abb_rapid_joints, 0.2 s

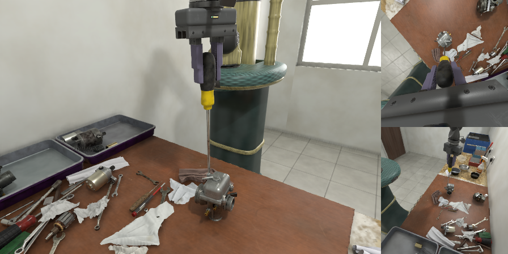R joints -15 34 17 87 -9 60 -36, 538 238 343, 0 2 -100, 94 -34 -1, 33. Torso joints 724. Camera 925 498 437, -71 -57 -41, -61 79 -3
MoveAbsJ [-15.0,33.9,16.9,86.8,-9.5,60.1,-36.5], vmax, fine, tool0;
g_MoveTo 33.1;
Set_torso [723.6];

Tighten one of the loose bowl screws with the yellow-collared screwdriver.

MoveAbsJ [-16.0,33.9,14.8,86.5,-7.5,60.2,-28.7], vmax, fine, tool0;
g_MoveTo 23.5;
